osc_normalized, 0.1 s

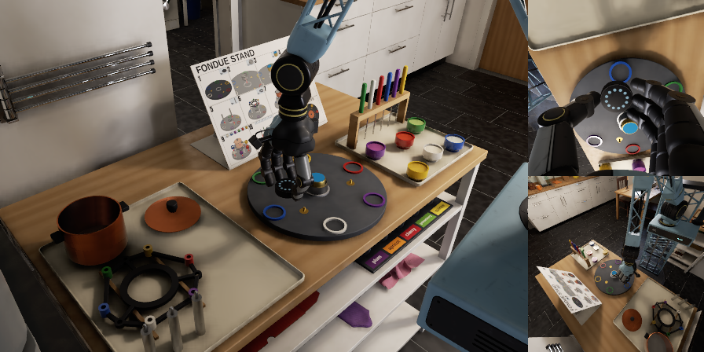R 603 -43 108, 2 0 -100, 94 -34 2, 53, tips 0 -38 176, 30 32 178, 0 38 179, -30 33 178. Camera 71 637 727, 55 -61 -57, -74 -67 0

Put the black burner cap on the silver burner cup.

[0.005, -0.167, 0.015, 0.000, 0.000, 0.000, 0.50, 0.000, 0.000, 0.000, 0.000, 0.000, 0.000, 0.000, 0.000, 0.000, 0.000, 0.000, 0.000]
